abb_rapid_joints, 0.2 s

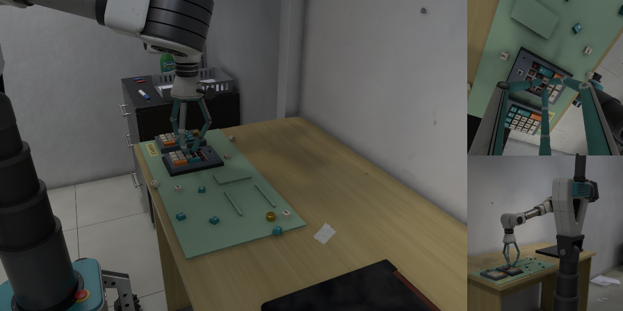R joints 76 29 -104 114 73 -80 -90, 448 -40 55, -7 -5 -100, -100 3 7, 18, tips 0 -14 200, 14 8 199, -14 8 199. Torso joints 401. Base. Camera 222 -960 528, 32 82 -47, 93 -37 -2
MoveAbsJ [76.4,29.1,-104.1,113.9,73.3,-79.7,-90.4], vmax, fine, tool0;
g_MoveTo 17.5;
Set_thumb [0.0,-14.3,199.6];
Set_index [13.5,7.6,199.4];
Set_middle [-13.6,7.8,199.5];
Set_torso [401.4];
Set_base [0.0,0.0,0.0];

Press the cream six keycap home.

MoveAbsJ [75.6,31.7,-104.8,118.9,67.0,-77.7,-86.9], vmax, fine, tool0;
g_MoveTo 9.8;
Set_thumb [0.0,-9.4,199.6];
Set_index [9.6,5.7,199.4];
Set_middle [-9.7,5.4,199.5];
Set_base [-0.1,0.1,0.0];
